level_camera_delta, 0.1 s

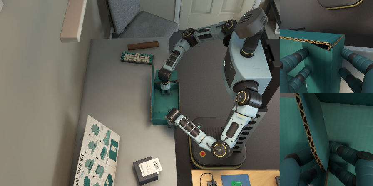R 101 1593 1069, 6 99 13, 5 13 -99, 0, tips 19 -3 127, 19 10 129, -19 7 127, -19 -8 125. L 129 1557 823, 2 92 38, -6 38 -92, 50, tips 18 30 131, 19 -36 131, -19 -36 131, -19 30 131. Base. Camera 2409, -4 83 55, 100 5 0

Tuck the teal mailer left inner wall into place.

R501511502501500498500t500517488i500487497m500497501r500512494 L498509496483500501487t500495499i500508499m500509499r500493499 B500500500
